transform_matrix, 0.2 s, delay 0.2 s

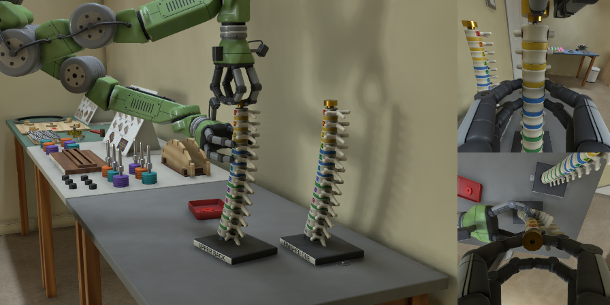R 602 -314 349, 0 0 -100, 34 -94 0, 22, tips 18 -20 131, 18 18 131, -18 7 127, -18 -6 127. L 615 -297 248, 29 -94 -17, -95 -30 0, 29, tips 18 22 146, 18 -23 146, -18 -24 146, -18 23 146. Base. Camera 213 -1712 520, 25 95 -19, 97 -26 -1
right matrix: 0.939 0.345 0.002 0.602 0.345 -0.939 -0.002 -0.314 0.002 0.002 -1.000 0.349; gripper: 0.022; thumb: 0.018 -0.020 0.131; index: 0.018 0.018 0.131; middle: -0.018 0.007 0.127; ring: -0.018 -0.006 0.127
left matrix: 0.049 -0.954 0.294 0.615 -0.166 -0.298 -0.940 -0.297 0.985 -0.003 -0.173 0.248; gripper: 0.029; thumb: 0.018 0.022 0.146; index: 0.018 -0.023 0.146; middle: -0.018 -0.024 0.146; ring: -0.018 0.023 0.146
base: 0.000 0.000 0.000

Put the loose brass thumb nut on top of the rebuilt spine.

right matrix: 0.899 -0.438 -0.001 0.603 -0.438 -0.899 -0.002 -0.299 0.000 0.002 -1.000 0.349; gripper: 0.007; thumb: 0.019 -0.013 0.127; index: 0.017 0.004 0.124; middle: -0.018 0.005 0.125; ring: -0.018 -0.004 0.125
left matrix: 0.050 -0.954 0.294 0.615 -0.166 -0.298 -0.940 -0.298 0.985 -0.002 -0.173 0.248; gripper: 0.014; thumb: 0.018 0.007 0.141; index: 0.019 0.000 0.137; middle: -0.017 -0.002 0.138; ring: -0.017 0.002 0.138
